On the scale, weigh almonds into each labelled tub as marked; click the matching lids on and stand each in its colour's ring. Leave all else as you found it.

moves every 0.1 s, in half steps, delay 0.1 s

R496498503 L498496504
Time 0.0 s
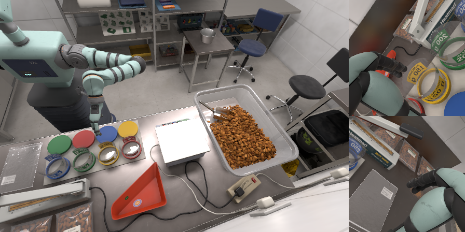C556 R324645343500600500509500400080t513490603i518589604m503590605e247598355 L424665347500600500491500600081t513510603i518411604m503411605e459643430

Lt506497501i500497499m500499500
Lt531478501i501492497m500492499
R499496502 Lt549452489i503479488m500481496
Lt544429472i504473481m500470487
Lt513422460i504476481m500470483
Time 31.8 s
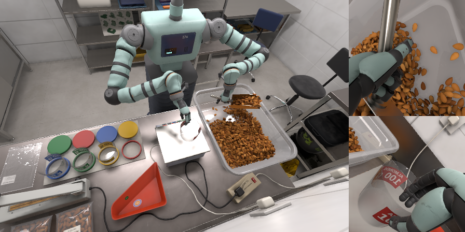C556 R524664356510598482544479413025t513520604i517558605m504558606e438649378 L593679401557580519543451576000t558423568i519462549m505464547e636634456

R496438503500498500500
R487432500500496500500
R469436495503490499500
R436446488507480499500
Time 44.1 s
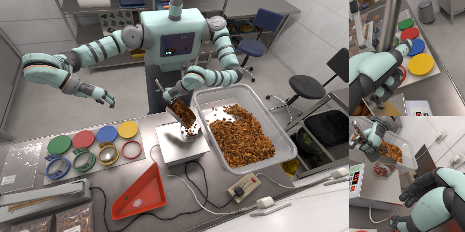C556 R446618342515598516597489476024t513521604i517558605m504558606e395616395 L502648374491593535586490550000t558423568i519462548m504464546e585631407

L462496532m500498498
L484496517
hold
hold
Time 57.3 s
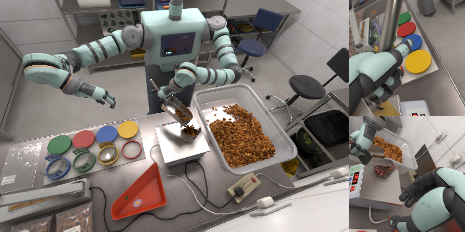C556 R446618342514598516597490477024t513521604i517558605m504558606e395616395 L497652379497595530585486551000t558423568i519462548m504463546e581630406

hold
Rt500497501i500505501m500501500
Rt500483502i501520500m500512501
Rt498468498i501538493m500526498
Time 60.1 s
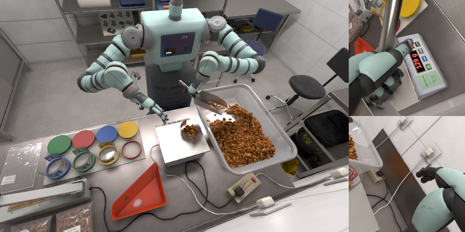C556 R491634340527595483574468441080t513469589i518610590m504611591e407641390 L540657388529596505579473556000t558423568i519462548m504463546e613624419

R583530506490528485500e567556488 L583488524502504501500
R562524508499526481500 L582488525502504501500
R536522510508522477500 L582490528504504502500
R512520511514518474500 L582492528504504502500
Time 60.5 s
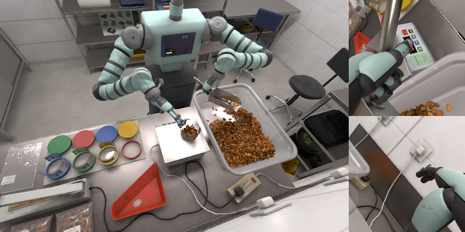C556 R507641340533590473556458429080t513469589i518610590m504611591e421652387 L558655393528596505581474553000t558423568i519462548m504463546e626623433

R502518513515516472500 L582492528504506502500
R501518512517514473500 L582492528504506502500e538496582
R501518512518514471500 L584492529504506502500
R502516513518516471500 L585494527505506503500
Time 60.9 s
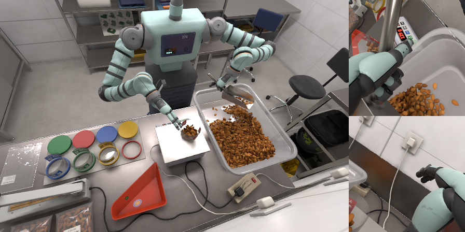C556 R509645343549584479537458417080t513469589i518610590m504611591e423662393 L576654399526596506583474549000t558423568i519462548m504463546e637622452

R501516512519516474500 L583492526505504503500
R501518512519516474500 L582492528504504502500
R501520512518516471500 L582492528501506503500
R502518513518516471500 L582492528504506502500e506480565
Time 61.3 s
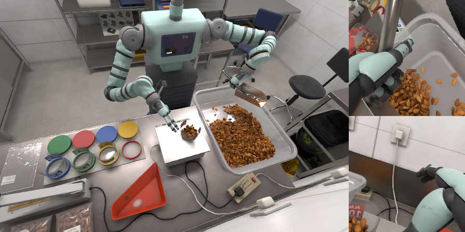C556 R510649345564575483518464408080t513469589i518610590m504611591e426671401 L595654405524597508586475545000t558423568i519462548m504463546e642618469

R502518513517516473500 L583492526504506502500
R501518512517514473500 L583492526504506502500
R501520512518514471500 L582492528504504502500
R500520513520516472500 L581492527504504502500
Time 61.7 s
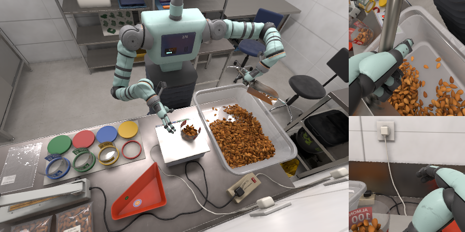C556 R511653347577562485501475403080t513469589i518610590m504611591e431679411 L613653411521597509588477540000t558423568i519462548m504463546e642612483

R501518514520516472500 L558492519502504501500
R502518513517516473500 L522494510
R501520512517516473500
R500520513518516471500
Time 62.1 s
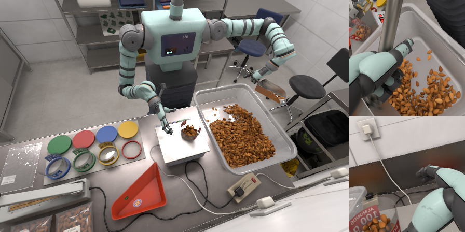C556 R512657350586548483486488402080t513469589i518610590m504611591e437685423 L623652414520597510590477538000t558423568i519462548m504463546e642608488

R500512509513510480500e514510533
Re499502506
hold
R497498501500500500500
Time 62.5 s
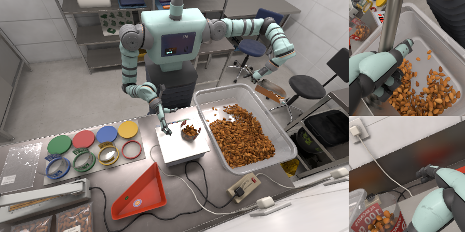C556 R513660351591537480478500402080t513469589i518610590m504611591e441688430 L623652414521597510589477538000t558423568i519462548m504463546e642608488

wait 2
R496496503
R495496502 L493494501
hold
L496496500
hold
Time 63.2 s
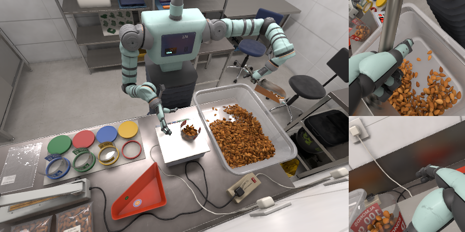C556 R512660351590538480478500402080t513469589i518610590m504611591e441688430 L623652414521597510589477538000t558423568i519462548m504463546e642608488

hold
R514516499t500502502i500497502m500497502e499500502
R530536495t500505504i500495504m500495504e495498497
R532540495t500504504e503500499
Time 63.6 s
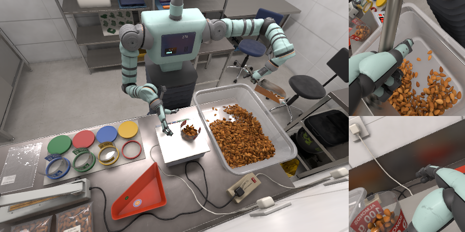C556 R515663351590537480478500402080t513470590i518609590m504610591e441688430 L623652414521597510589477538000t558423568i519462548m504463546e642608488

R532534495t500503503i500496504m500496504e512504502
R530524495t500502502i500497503m500497503e510500494
R527514496t500502501i500498502e504498484
R525510495t500501500m500499500e507498483
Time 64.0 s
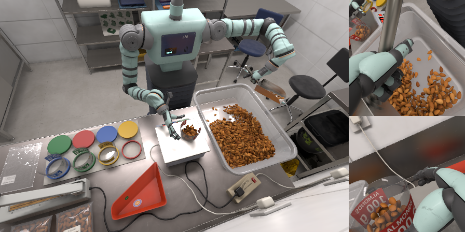C556 R521669349591537480478500402080t513473594i518604595m504605596e442688430 L623652414521597510589477538000t558423568i519462548m504463546e642608488

R526508494t500502501i500496502m500498501e508496481
R525508495t500501500i500499500m500499500e504494480
R522508496i500498500e508496484
R513504498i500502499m500501500e508500493
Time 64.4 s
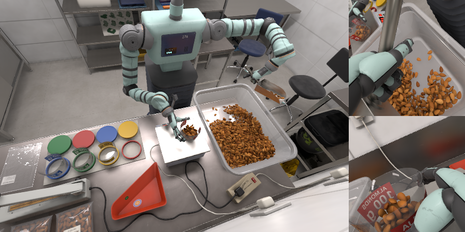C556 R529672348590537480478500402080t513475595i518601596m504603597e444687426 L623652414521597510589477538000t558423568i519462548m504463546e642608488

Re504500497
Rt500499500
hold
Ri500497502m500497502
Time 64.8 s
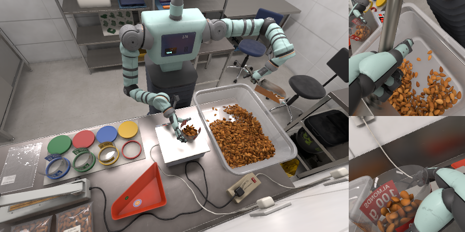C556 R530673347590537480478500402080t513475594i518603595m504604597e445687425 L623652414521597510589477538000t558423568i519462548m504463546e642608488

R499498502t500504503i500491506m500491506
Rt500511507i500487508m500487508
Rt500511507i500487507m500487507
Rt500509505i500499500m500488504
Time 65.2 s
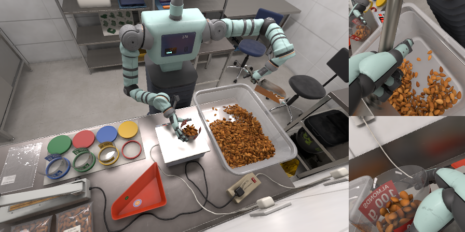C556 R530673347590538480478500402080t513480598i518595601m504595603e445687425 L623652414521597510589477538000t558423568i519462548m504463546e642608488

Rt501500500i500499500m500501499
Rt500498497i500498500m500503498
Rt500498498i500496502
Rt500507502i500488505m500493502
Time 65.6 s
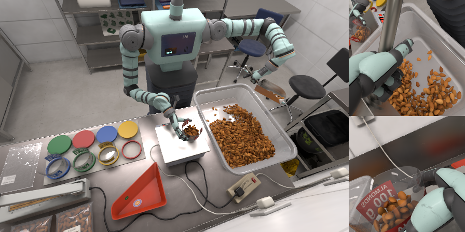C556 R530673348590538480478500402080t513483600i518591602m504592603e445687425 L623652414521597510589477538000t558423568i519462548m504463546e642608488

Rt500510504i500489504
Rt500511504i500490503m500492502
Rt500510503i500491502
Rt500512503i500489502m500495500
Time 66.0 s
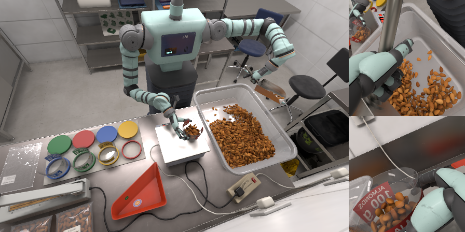C556 R530673348590538480478500402080t513487602i518587605m504585606e445687425 L623652414521597510589477538000t558423568i519462548m504463546e642608488

Ri500488502
Rm500495500
hold
hold
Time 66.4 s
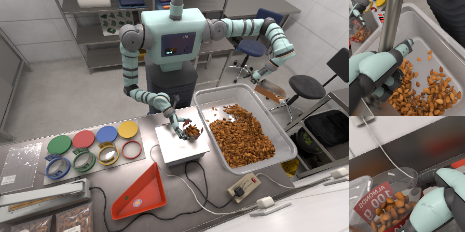C556 R530673347590538480478500402080t513488602i518586605m504584605e445687425 L623652414521597510589477538000t558423568i519462548m504463546e642608488

hold
R497468501
R497440501
R499432502e511490467
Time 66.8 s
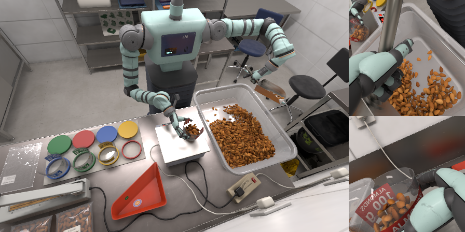C556 R530669347590538480478500402080t513488602i518586605m504584605e445687424 L623652414521597510589477538000t558423568i519462548m504463546e642608488

R507436504498502499500e508488459
R529452509e515486458
R552472514497500501500e525484461
R569488519e533484463
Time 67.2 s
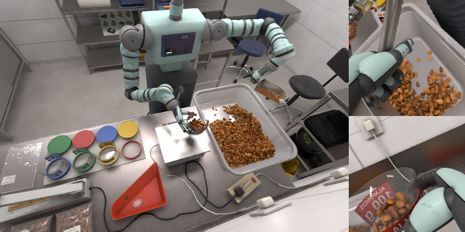C556 R535658348590537479477499403080t513488602i518586605m504584605e449684416 L622652414521597510589477538000t558423568i519462548m504463546e642608488

R581496523496498503500e537480456
R585500523e536472449
R584500522496500503500e538464446
R581500523496500503500e550466457
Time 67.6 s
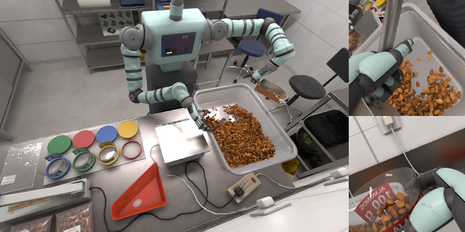C556 R553658353590539478478497403080t513488602i518586605m504584605e457680407 L623652414521597510589477538000t558423568i519462548m504463546e642608488

R581498523496500503500t500509502m500495501e565476480
R581498523496500503500e572482497
R579498522495498504500e572482502
R565498519492498507500e560480503
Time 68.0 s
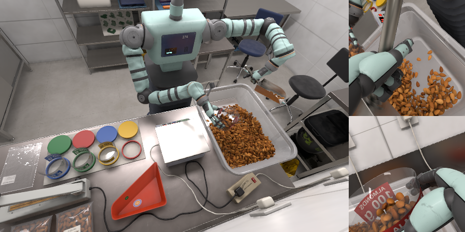C556 R572658357588540477478493403080t513488602i518586605m504584606e470674402 L623652414521597510589477538000t558423568i519462548m504463546e642608488

R548496517487500511500e546480499
R527494512482500517500e531482494
R511494508477500522500e519484490
R503492504475500525500e511484488
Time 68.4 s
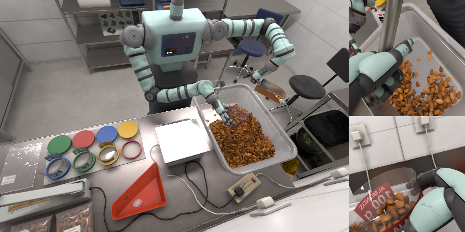C556 R582658360585546473479482404080t513488602i518586605m504584606e480670401 L623652414521597510589477538000t558423568i519462548m504463546e642608488

R502492505474500527500e509484487
R501494507473500524500e508486486
R501494507473498524500
R500494504472500526500
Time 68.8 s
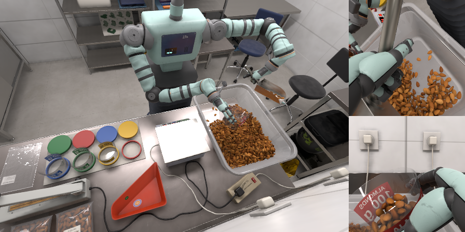C556 R582658360575555463484460410080t513488602i518586605m504584606e482667399 L623652414521597510589477538000t558423568i519462548m504463546e642608488

R500492504472500526500
R502492505472500526500
R501494507472500526500
R501494507473500524500e508480486
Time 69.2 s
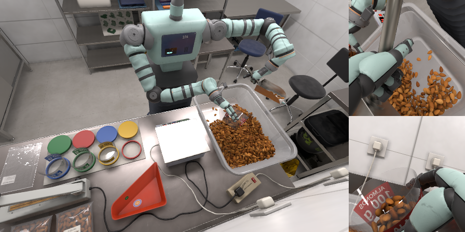C556 R583658361561560449496437422080t513488602i518586605m504584606e484664396 L623652414521597510589477538000t558423568i519462548m504463546e642608488

R502494505473500524500
R502496505474500527500
R501496507474500527500
R499494506474500523500
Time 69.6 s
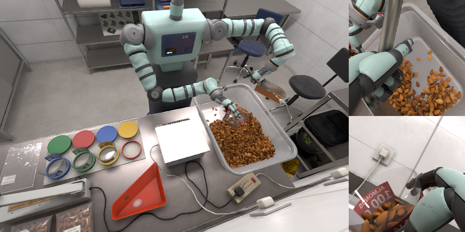C556 R583657361549559436510423436080t513488602i518586605m504584606e485660394 L623652414521597510589477538000t558423568i519462548m504463546e642608488

R500494504477498522500
R500496504477498522500e508480486
R500496504478500520500
R500496504481500519500
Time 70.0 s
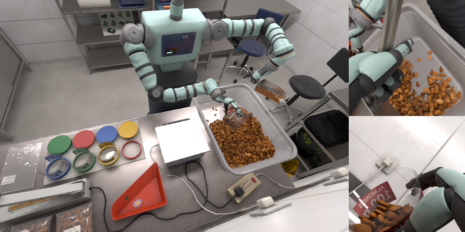C556 R584657362540554426525416452080t513488602i518586605m504584606e486657391 L623652414521597510589477538000t558423568i519462548m504463546e642608488

R500496504482500517500
R498496504484500514500
R498496504486500513500
R498498504488500514500
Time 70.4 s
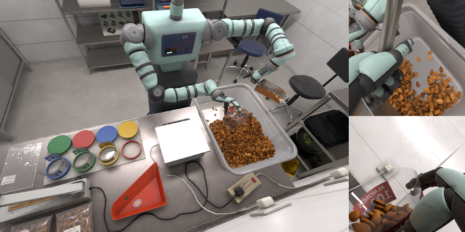C556 R584657362533549419535414463080t513488602i518586605m504584606e487655390 L623652414521597510589477538000t558423568i519462548m504463546e642608488

R498498504487500511500
R498498504487500511500
R500498504487500511500e508486493
R500496504490500510500t500514503i499488502m500495500
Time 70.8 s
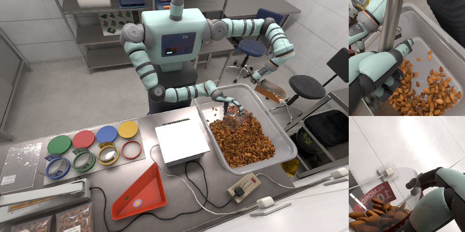C556 R584657362529544415544415471080t513488602i518586605m504584606e488653389 L623652414521597510589477538000t558423568i519462548m504463546e642608488

R498496504490500510500
hold
hold
hold
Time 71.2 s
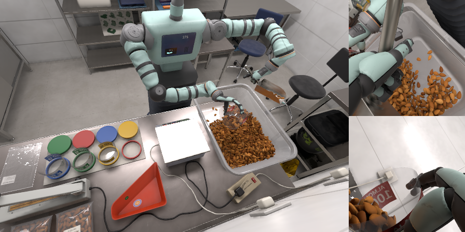C556 R585657362526540412548416476080t514488602i518585605m504584606e489652388 L623652414521597510589477538000t558423568i519462548m504463546e642608488

hold
hold
hold
R496496503501500498500t499514503i500485501m500491499
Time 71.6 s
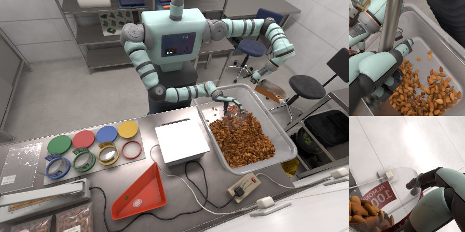C556 R584657362526540412548416476080t514488602i517586605m504584606e488652388 L623652414521597510589477538000t558423568i519462548m504463546e642608488

R496496500510500490500t499512503i500487501m500492499
R494496499521500477500t499510503i500489501m500493500
R494496499528500474500t499509503
R494496499528500474500t499509503i500491501
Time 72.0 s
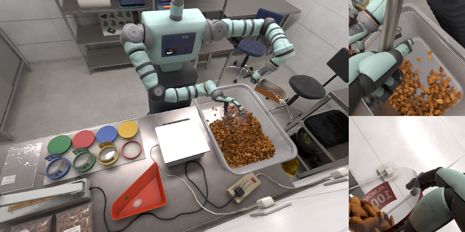C556 R584657362531547417539414466080t513485602i518584604m504582605e488653389 L623652414521597510589477538000t558423568i519462548m504463546e642608488

R494494499526500473500t500512504i500491501e498510508
R493494496526500473500t500513504i500491501
R493496496528500474500
R492498498528500474500
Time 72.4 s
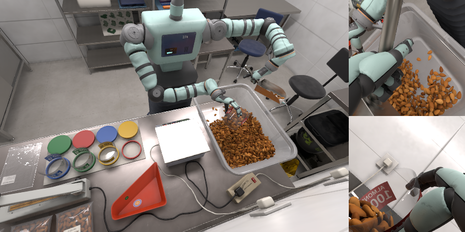C556 R584657362541556428522417449080t513484601i518584604m504582605e487657391 L623652414521597510589477538000t558423568i519462548m504463546e642608488

R492496498526500473500
R492496498526500473500t500513504
R493498496528500474500i500490501e496512507
R495496497528500474500e496510507
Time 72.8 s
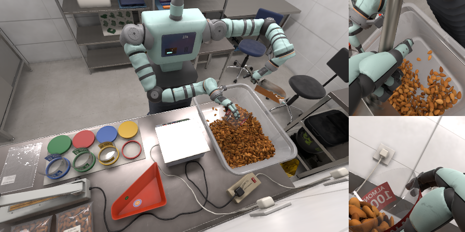C556 R583658361553560441506427432080t513485601i518583604m504582605e485661394 L623652414521597510589477538000t558423568i519462548m504463546e642608488

R494496499526500473500
R492496498526502473500
R492498498528502474500
R494498499526500473500t500513504i500492501e494510508
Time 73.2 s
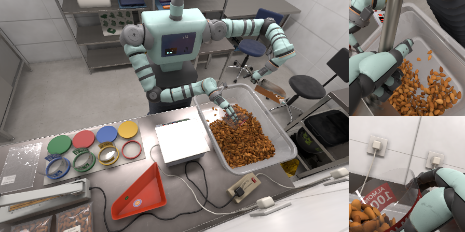C556 R583658361565559453493443418080t513484601i518583604m504582605e484664396 L623652414521597510589477538000t558423568i519462548m504463546e642608488

R492498498525500475500
R493500496527500476500t500512504
R495500497528500474500
R494498499526500473500
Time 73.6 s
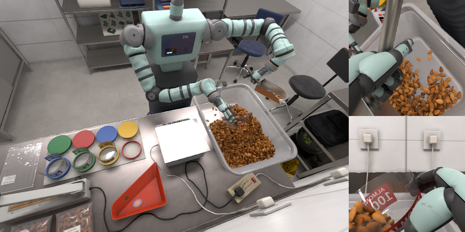C556 R583658360576554465484464408080t512484601i518583604m504582605e482667399 L623652414521597510589477538000t558423568i519462548m504463546e642608488

R494500499526500473500e493510510
R494500499528500474500t501512504
R494500499528500474500t501511504e493508505
R494500499526500473500i500493501e489502492
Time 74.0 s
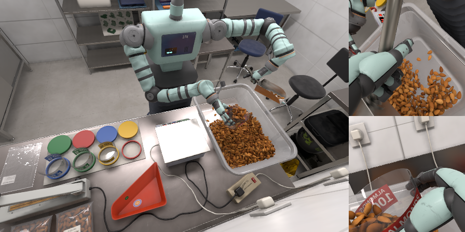C556 R582658360585545474479484404080t512484601i518583604m504582605e481670402 L623652414521597510589477538000t558423568i519462548m504463546e642608488

R494502499526500473500m500496500
R496502500528500474500e493506505
R496502500528500474500
R496502500528500474500
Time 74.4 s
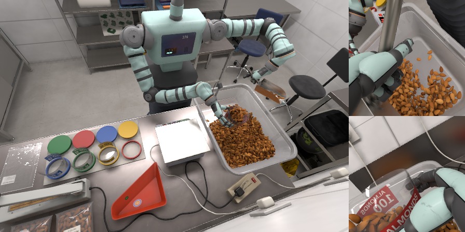C556 R582659360594530483478512403080t512484601i518583604m504582605e478671402 L623652414521597510589477538000t558423568i519462548m504463546e642608488

R496502503528500474500
R493502501525500475500
R475500496517500482500e479510505
R455498492e463510494
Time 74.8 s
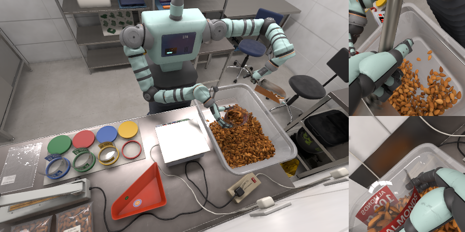C556 R581660359598515487483534408080t512484601i518583604m504582605e477674406 L623652414521597510589477538000t558423568i519462548m504463546e642608488

R432494487495500504500e448510488
R416492483487500511500e436508484
R411490480485500515500e428502482
R413490481485500515500e432504491
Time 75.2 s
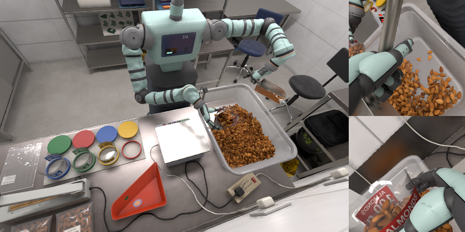C556 R568660357598517487482531407080t512484601i518583604m504582605e466677404 L623652414521597510589477538000t558423568i519462548m504463546e642608488

R412492482484500514500e429502496
R410492481483500516500e422496493
R410490481483500516500e420486489
R411492480483500516500e419482491
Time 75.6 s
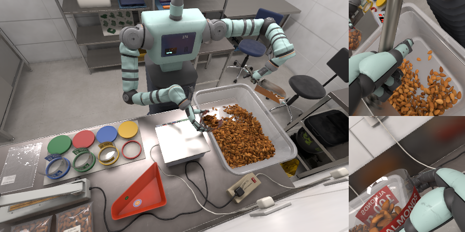C556 R547659352595527484479516404080t512484601i518583604m504582605e449677402 L623652414521597510589477538000t558423568i519462548m504463546e642608488

R413492481484500514500e417478494
R418498483486500513500e421476499
R439514488490500510500e439484508
R461532493493500505500e461496518
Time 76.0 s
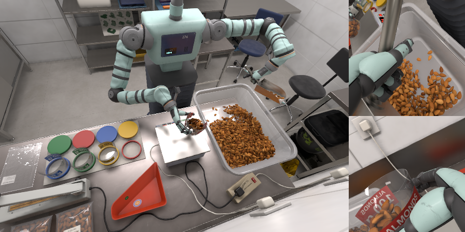C556 R529659347591535480478503402080t512484601i518583604m504582605e431672401 L622652414521597510589477538000t558423568i519462548m504463546e642608488

R481546497496502503500e481508524
R493554501
R497546501500500500500
R499530502
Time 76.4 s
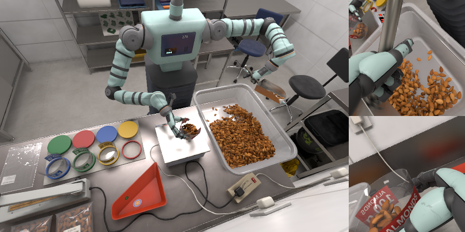C556 R525668346591537479477500403080t512484601i518583604m504582605e425673406 L622652414521597510589477538000t558423568i519462548m504463546e642608488

R498514504
Rt500510503
hold
hold
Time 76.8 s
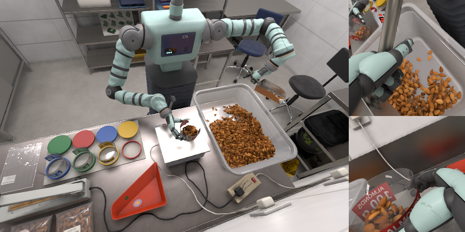C556 R525673346591537479478500403080t513485602i518583604m504582605e425675408 L622652414521597510589477538000t558423568i519462548m504463546e642608488

hold
Rm500496500
R497498501t500504501i500497500m500498500
Rt500499500i500501500m500501500
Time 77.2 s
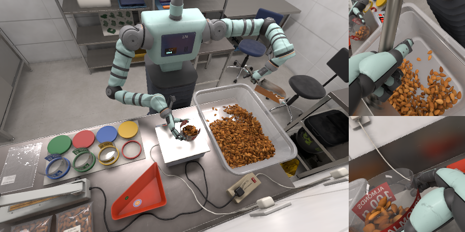C556 R525673346591537479478500403080t513486602i518583604m504582605e425675408 L623652414521597510589477538000t558423568i519462548m504463546e642608488

Rt500498499i500501500
Rt500497498i500501500m500502500
Rt500496498i500502500m500502500
Rt500495497i500504500m500505500
